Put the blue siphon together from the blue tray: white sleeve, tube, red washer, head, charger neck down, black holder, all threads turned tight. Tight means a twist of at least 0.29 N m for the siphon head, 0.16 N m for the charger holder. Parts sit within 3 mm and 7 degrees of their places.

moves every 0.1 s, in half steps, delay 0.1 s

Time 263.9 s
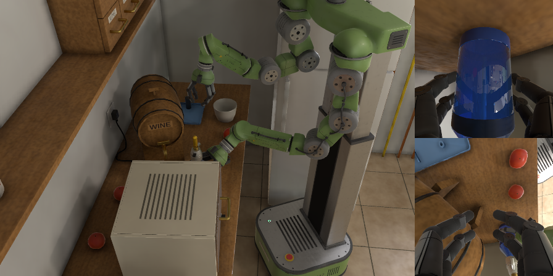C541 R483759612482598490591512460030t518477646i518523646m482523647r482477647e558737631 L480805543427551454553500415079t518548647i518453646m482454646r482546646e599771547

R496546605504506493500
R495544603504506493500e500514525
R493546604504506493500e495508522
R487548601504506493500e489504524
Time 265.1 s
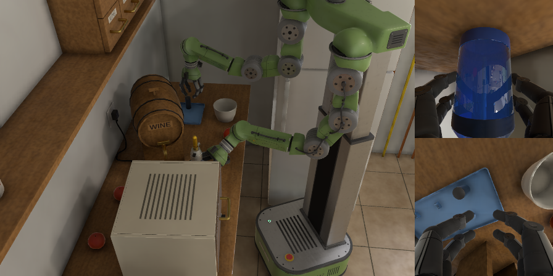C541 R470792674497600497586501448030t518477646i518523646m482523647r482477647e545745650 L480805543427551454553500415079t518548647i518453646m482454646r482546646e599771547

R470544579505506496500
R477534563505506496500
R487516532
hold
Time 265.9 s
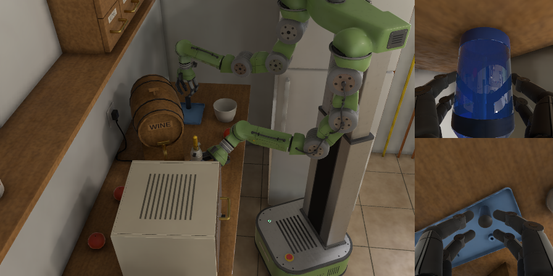C541 R464800690501600500583500445030t518477646i518523646m482523647r482477647e534744658 L480805543427551454553500415079t518548647i518453646m482454646r482546646e599771547

R500498496
hold
R500498496
hold
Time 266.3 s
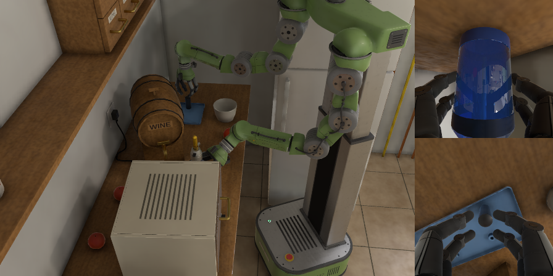C541 R464801689501600500583500445030t518477646i518523646m482523647r482477647e534744658 L480805543427551454553500415079t518548647i518453646m482454646r482546646e599771547

hold
R506526494
R505554491
R507568492
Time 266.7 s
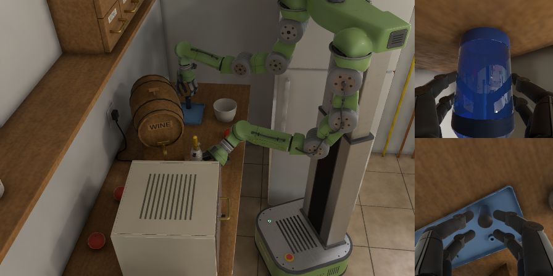C541 R464804688501600500583499445030t518477646i518523646m482523647r482477647e534744658 L480805543427551454553500415079t518548647i518453646m482454646r482546646e599771547

R502560497
R504538497
R503512499
hold
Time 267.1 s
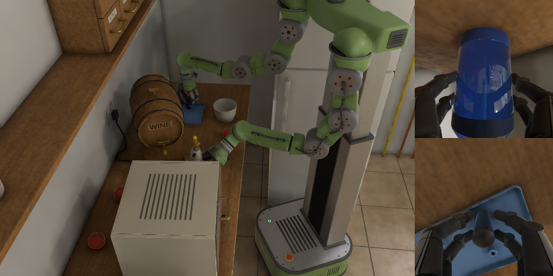C541 R464815688501600500583499445030t518477646i518523646m482523647r482477647e535748657 L480805543427551454553500415079t518548647i518453646m482454646r482546646e599771547

hold
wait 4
R504498500
hold
hold
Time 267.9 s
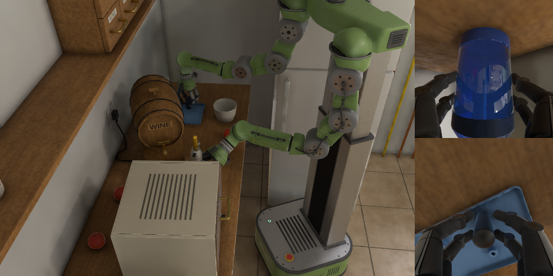C541 R464815688501600500583500445030t518477646i518523646m482523647r482477647e535749657 L480805543427551454553500415079t518548647i518453646m482454646r482546646e599771547

hold
R502496497t500505500i500495500m500495500r500506500
R500496496t500511500i500490500m500489500r500511500
Rt500511500i500489500m500488500r500511500
Rt500506498i500490497m500490497r500510497
Rt500501500i500499500m500498500r500502500
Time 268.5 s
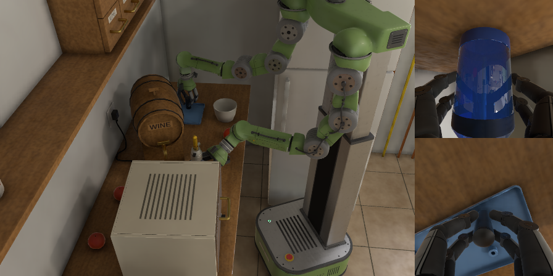C541 R464815688501600500583500445013t518486647i518515647m482514647r482486647e535748657 L480805543427551454553500415079t518548647i518453646m482454646r482546646e599771547

Rt500502499i500497499m500497499r500504499
R503496499t500511496i500485494m500485494r500515494
Rt500520491i500473486m500472485r500528485
Rt500520489i500472483m500471482r500529482
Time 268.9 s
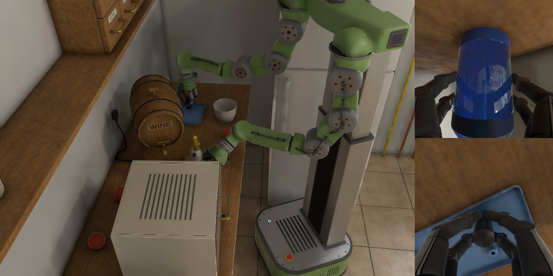C541 R464815688501600500583500445003t519490645i518509645m482509645r482492645e535748657 L480805543427551454553500415079t518548647i518453646m482454646r482546646e599771547

Rt499517491i500477487m500476486r500524486
Rt499508496i500484492m500482491r500519490
R503494499t499504499i500489496m500488495r500514494
R503474499t499502500i500493498m500491497r500510496
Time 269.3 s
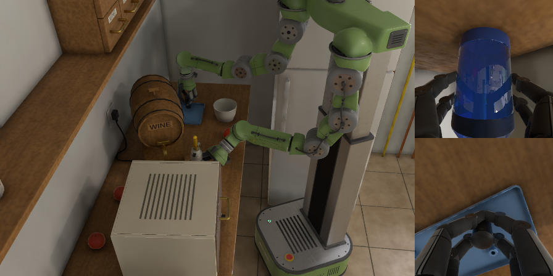C541 R464815688501600500583500445000t519497643i518504643m482505644r482494644e535748657 L480805543427551454553500415079t518548647i518453646m482454646r482546646e599771547

R503454499t499500501i500496499m500494498r500507498
R503444499t499499500i500499499m500497498r500504498
R503448499t499498500i500501500m500499499r500503499
R503466499t499498501m500500499r500502499
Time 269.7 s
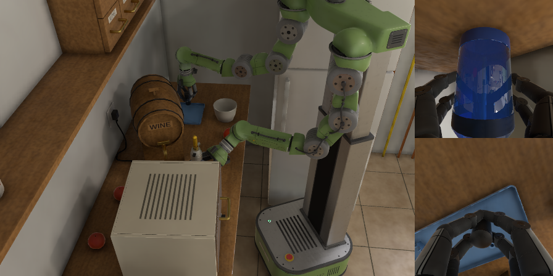C541 R464807688500600500583500445000t520495645i518505644m482506645r482493646e535746657 L480805543427551454553500415079t518548647i518453646m482454646r482546646e599771547

R504488497500500500500t499497501i500502501m500501500r500501499
Ri500502501m500501501r500500499
Rt499497501i500503501r500499500
R503494495500498500500t499498502m500500501r500501501
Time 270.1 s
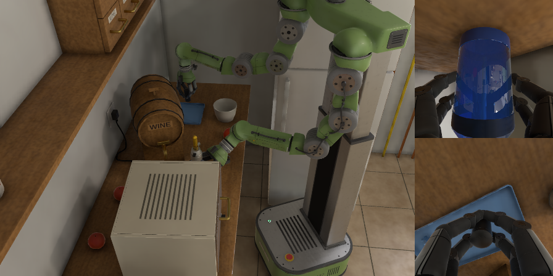C541 R464803688500600500583500445000t520494645i518506645m482507645r482492645e535745657 L480805543427551454553500415079t518548647i518453646m482454646r482546646e599771547

R512474470500486504500i500502501
R521450441501474510500t499498501i500502501m500501500r500501500
R528434422500466512500t499499500i500500501m500499500r500502499
R531428416500464512500 Lt501475497i499536494m499536494r499464492
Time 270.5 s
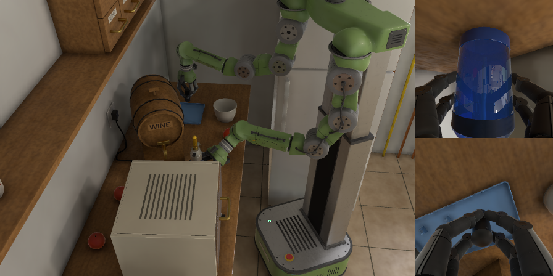C541 R465799682497600501588503453000t520492646i518509646m482508646r482490647e539746654 L479805544427551454553500415079t518548647i518453646m482454646r482546646e599771547

R532428415500462512500t499498500i500501500m500501500r500500499
R530430414500460512500
R528430413500460512500m500502500
R526430412500460512500
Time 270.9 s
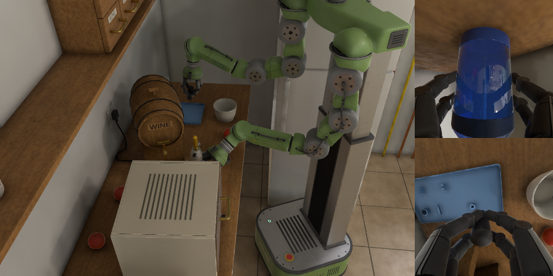C541 R471784665487599500597512478003t520491646i518509646m482508646r482490646e549747646 L480805543427551454553500415079t519548647i518453646m482454646r482546646e599771547

R524432408501460510500
R520434406501462510500t499501500i500498500m500498500r500502500
R516436401501462510500t499502499i500497499m500497499r500503499
R514440398502460508500i500497499
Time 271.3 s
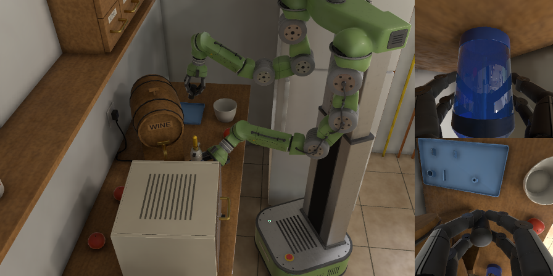C541 R475770646480598497598520505003t520490646i518509646m482509646r482490646e556744640 L480805543427551454553500415079t519548647i518453646m482454647r482546646e599771547

R510442396504460509500t499501500
R509442393504460509500t499501500i500499500r500503500
R508440392504460509500m500499500r500502500
R508442395504460509500t499501500
